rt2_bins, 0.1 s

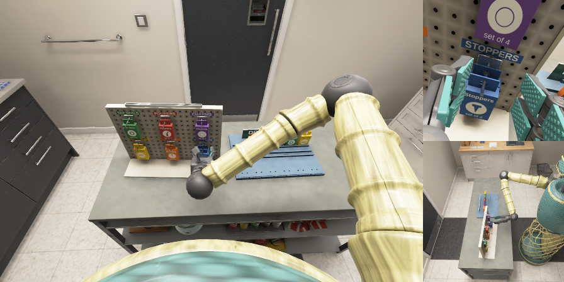R 653 53 178, 91 1 -40, 1 -100 0, 56. Base. Camera 130 3 806, 69 2 -73, 3 -100 0

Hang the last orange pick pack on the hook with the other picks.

0 132 112 129 128 127 129 127 128 128 128
